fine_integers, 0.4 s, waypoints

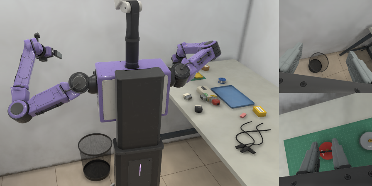R 646 -447 56, 51 1 -86, 2 -100 0, 28. L 429 386 275, 73 -36 -58, -32 -93 17, 94. Base. Camera -1156 251 906, 85 -20 -49, -22 -97 2
64638,-44745,5562,-30224,-317,-8362,2823,42933,38567,27470,25343,-3122,12362,9400,0,0,0

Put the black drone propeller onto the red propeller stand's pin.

64650,-44730,5052,-30223,-323,-8372,2436,42936,38575,27465,25340,-3126,12365,9400,-3,1,3
